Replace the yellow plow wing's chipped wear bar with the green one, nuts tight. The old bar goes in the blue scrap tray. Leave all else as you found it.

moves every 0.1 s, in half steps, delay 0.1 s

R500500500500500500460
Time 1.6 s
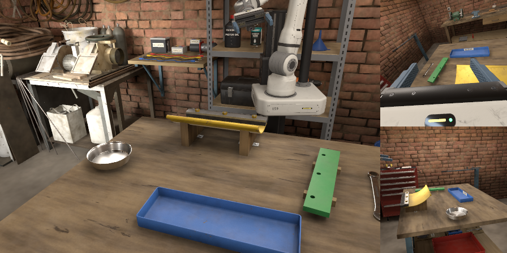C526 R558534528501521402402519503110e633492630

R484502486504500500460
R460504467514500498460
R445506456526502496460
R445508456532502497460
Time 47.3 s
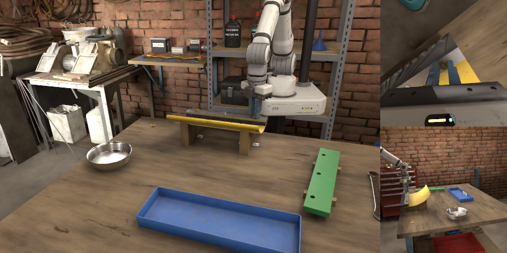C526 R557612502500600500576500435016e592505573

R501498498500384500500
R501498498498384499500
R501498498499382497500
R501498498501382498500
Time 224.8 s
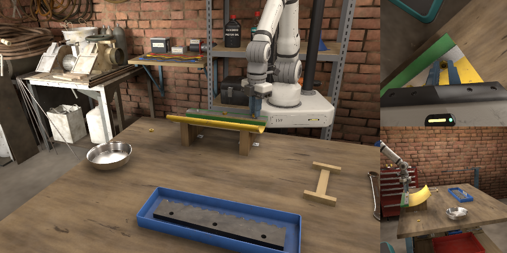C526 R557611502500600500537500407016e596494563

R498506499500618500500
R498506499500620500500
R498506499499620502500
R498506499499620502500
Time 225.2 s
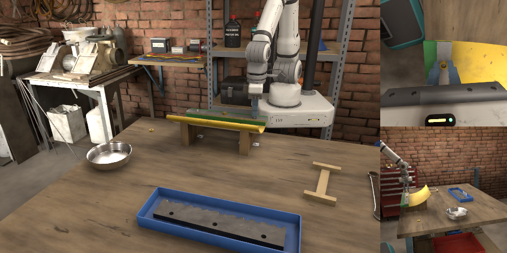C526 R557611502500600500456500410016e596494563

R498506499500618500500
R498506499500618500500
R500506500500612500510
R500506500500574500509
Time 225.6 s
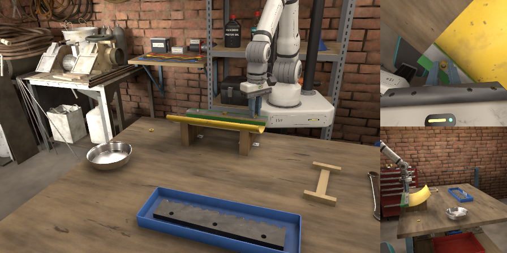C526 R557611502500600500404500472016e596494563

hold
R498502499
R500498500500494500500
R500498500500456500500
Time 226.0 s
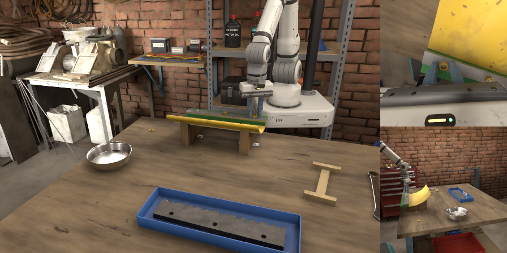C526 R556612502500600500400500493025e595494562

R500500500500414500500
R500500500500392500500
R500500500500388500500
R500498500500386500500
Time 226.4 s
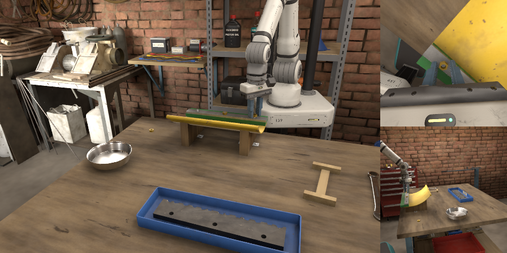C526 R557612502500600500421500439025e595494562

R500498500500386500500
R500500500500386500500
R500500500500386500500
R500500500500386500500
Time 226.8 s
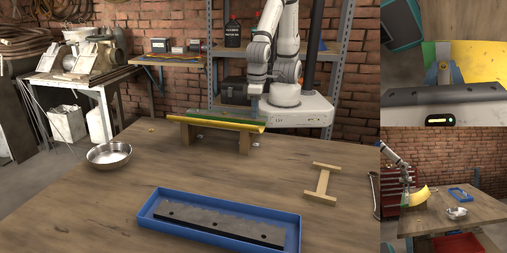C526 R557612501500600500490500401025e596494562

R500500500500388500500
R500500500501388498500
R500500500501386498500
R500498500500386500500
